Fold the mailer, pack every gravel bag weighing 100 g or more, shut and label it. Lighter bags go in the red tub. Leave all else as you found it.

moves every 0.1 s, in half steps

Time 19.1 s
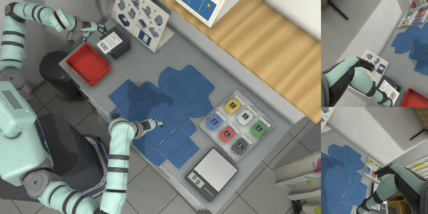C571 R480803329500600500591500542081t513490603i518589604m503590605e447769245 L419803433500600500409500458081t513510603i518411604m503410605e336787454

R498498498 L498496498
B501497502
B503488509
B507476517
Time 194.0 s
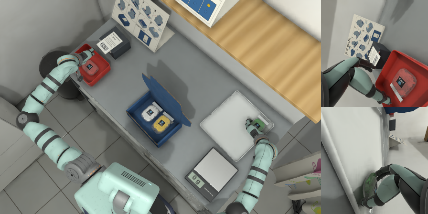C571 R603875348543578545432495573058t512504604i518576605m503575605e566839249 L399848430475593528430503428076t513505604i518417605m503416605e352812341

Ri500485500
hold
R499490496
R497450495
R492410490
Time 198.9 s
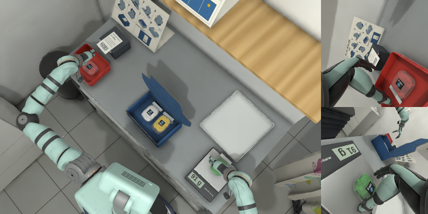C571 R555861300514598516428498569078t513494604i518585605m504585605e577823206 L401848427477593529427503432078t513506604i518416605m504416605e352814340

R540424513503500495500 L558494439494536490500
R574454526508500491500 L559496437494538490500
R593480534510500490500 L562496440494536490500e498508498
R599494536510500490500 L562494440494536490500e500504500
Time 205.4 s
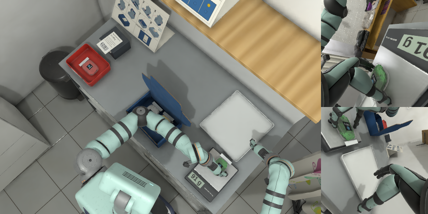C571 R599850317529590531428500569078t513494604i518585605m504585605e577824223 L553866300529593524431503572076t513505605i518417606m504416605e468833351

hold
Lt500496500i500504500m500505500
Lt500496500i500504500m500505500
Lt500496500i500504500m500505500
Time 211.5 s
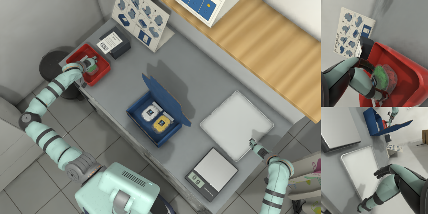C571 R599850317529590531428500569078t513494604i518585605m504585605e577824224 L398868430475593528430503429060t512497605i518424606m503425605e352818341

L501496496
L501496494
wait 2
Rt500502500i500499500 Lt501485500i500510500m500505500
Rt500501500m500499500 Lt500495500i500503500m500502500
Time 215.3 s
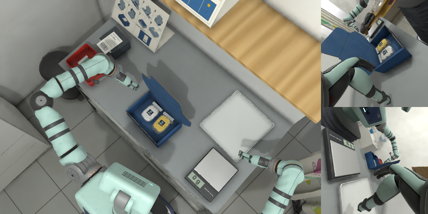C571 R586843307486591539406475524076t513495604i518584605m504584605e576826229 L451845394508598517411499546076t512504605i518417606m503416605e374789353

R493494496501494504500e494510517 L520496484498516500500e523506515
R495498495500494502500e495508515 L517498485498512500500e520506512
L508498491498506500500e512506509
hold
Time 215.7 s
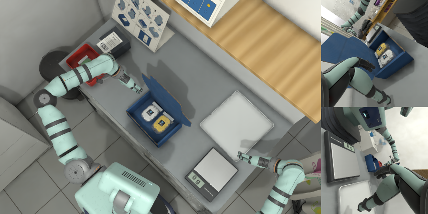C571 R585843307482590539406473520076t513495604i518584605m504584605e576828231 L456845391509599515416500555076t512504605i518417606m503416605e377791355

L498496498
hold
hold
hold
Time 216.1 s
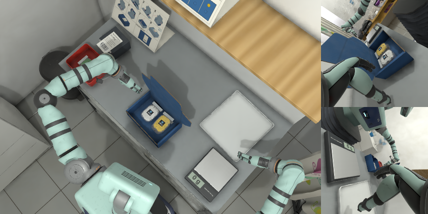C571 R585843307482590539406473520076t513495604i518584605m504584605e576828231 L456845391509599514416500555076t512504605i518417606m503416605e377791355

B498505499
B494515498
B490527496
B486538494
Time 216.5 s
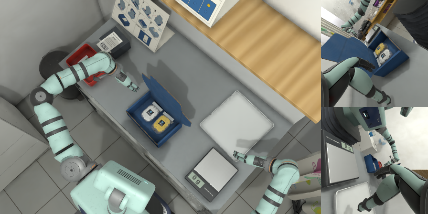C571 R578843308482590539406472521076t513495604i518584605m504584605e569828232 L450845394509599515417499556076t512504605i518417606m503416605e371791358

B483547493
B481553492
B479557491
R500498498 B479559490
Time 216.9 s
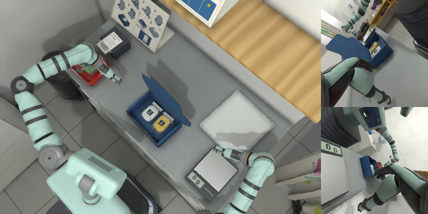C571 R555843315483590539407473523076t513495604i518584605m504584605e547828239 L429845405510599514418500558076t512504605i518417606m503416605e352791370

B479558491
B480555492
B482549493
B485541494
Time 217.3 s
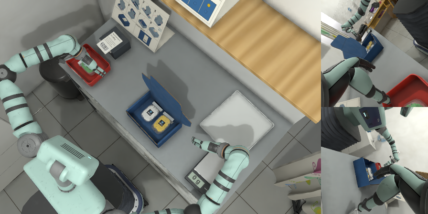C571 R534842323485591540407473525076t513495604i518584605m504584605e523828247 L410845415511599513420500560076t512504605i518417606m503416605e332791382

B489530495
B493519497
B497508499
hold
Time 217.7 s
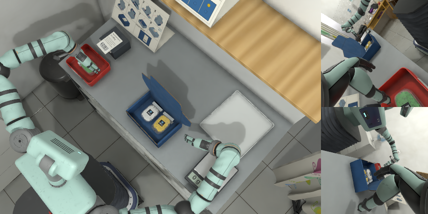C571 R528843325485590540407473526076t513495604i518584605m504584605e514828250 L405845418510599513420500560076t512504605i518417606m503416605e325791387

hold
hold
hold
R494494499 L496496499
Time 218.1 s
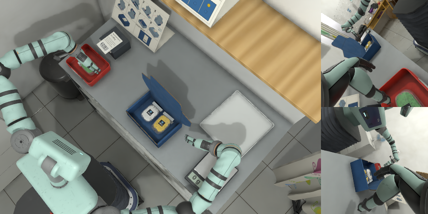C571 R529843325485590540407473526076t513495604i518584605m504584605e515828250 L405845418510599514420500560076t512504605i518417606m503416605e325791387

R497484497e496488507 L499484496e506488499
R499466496e489470512 L499464494502500498500e505470497
R497448493502500498500e484454515 L497450493e503456495
R497444493e482444517 L494436490502500498500e502448492
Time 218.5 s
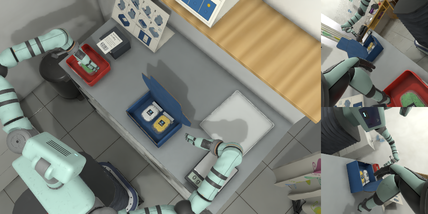C571 R529834324485590541407473526076t513495604i518584605m504584605e513822250 L405837417511598515420500560076t512504605i518417606m503416605e324785386

R497450497e481444520 L490424490505500497500e494446489
R498458500e481446522 L491426492505500495500e492446488
R500466500e481448522 L493438492503500497500e494448489
R502480500498500500500e481456522 L495456493502500498500e500452492
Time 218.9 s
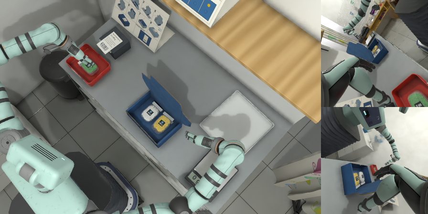C571 R529825324485590541407473526076t513495604i518584605m504584605e509810254 L404822416514597518420501561076t512504605i518417606m503416605e322773383

Re488480518 L499480496
R500500498
hold
hold
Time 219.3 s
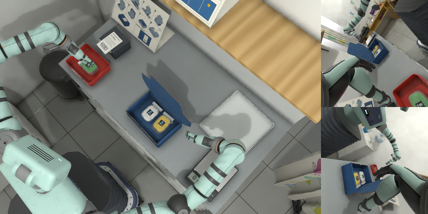C571 R529826325485590540407473526076t513495604i518584605m504584605e507807255 L404821416514597518420500561076t512504605i518417606m503416605e322770382

hold
hold
L492492498502498498500
L486486507502496498500
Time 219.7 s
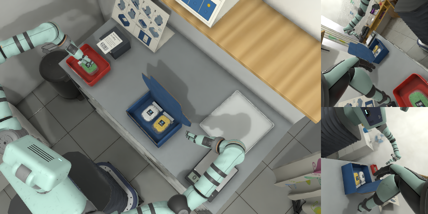C571 R529826325485590540407473526076t513495604i518584605m504584605e508807255 L403821416514597519420500560076t512504605i518417606m503416605e321770382

R498498498500500502500 L476478515504494499500
L465470521506492499500
L453464529508490500500
L442462532509488498500
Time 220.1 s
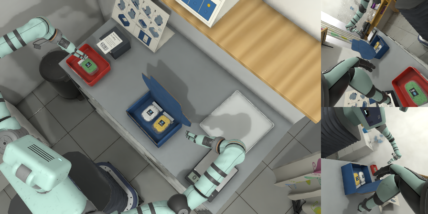C571 R529826325484590540407472526076t513495604i518584605m504584605e507807256 L394814423514596525416498554076t512504605i518417606m503416605e316770380

L432462532509484496500
L425466533507482495500e456522484
L421476532504482493500e458534485
R498496500 L426488529500484490500e461550490
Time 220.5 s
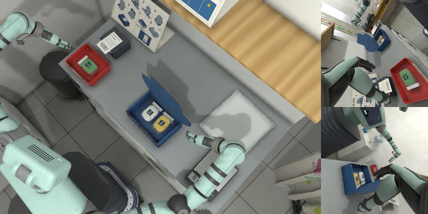C571 R529826325484590540407472526076t513495604i518584605m504584605e508807256 L378808430515594530409501542076t512504605i518417606m503416605e305776376

L433504524496486489500e468564495
L449520520492488488500e481570502
L468536514490492488500e496580511
Re499502504 L496548507486498487500e510590519
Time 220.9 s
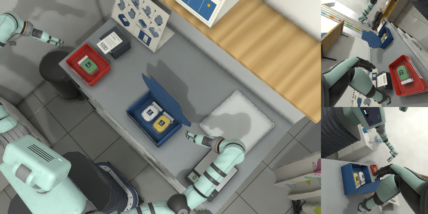C571 R529826325484590540407473526076t513495604i518584605m504584605e508808256 L369815435523594525407513535076t512504605i518417606m503416605e300792375

L526552502484504488500e531590527
L556552496486510489500e550588533
L583548487488518489500e569580540
L605538480490522492500e583568541
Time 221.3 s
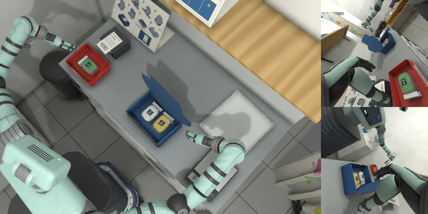C571 R529826325484591540407473526076t513495604i518584605m504584605e507807256 L383827434532594511413524542076t512504605i518417606m503416605e310812382

L621524471493526494500e599554544
L629510462495530497500e608540540
L630496457500530500500e611524534
L623484451504528501500e607512527
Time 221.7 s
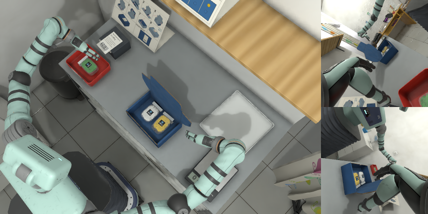C571 R529826325484591540407473526076t513495604i518584605m504584605e507807256 L412830425533594501424526560076t512504605i518417606m503416605e333820391

L611478448506528501500e600502522
L596474451508526502500e591494516
L579472456510520502500e578488511
L564472461510516500500e562488505
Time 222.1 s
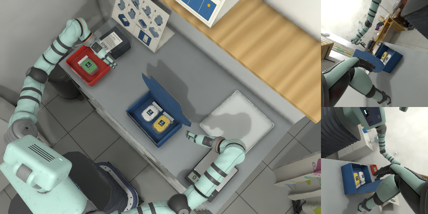C571 R529826325484590540407472526076t513495604i518584605m504584605e508808256 L433825415531595501436520574076t512504605i518417606m503416605e352819394

L546478469508512500500e549490502
L527484479504508501500
L510490490502504500500
hold
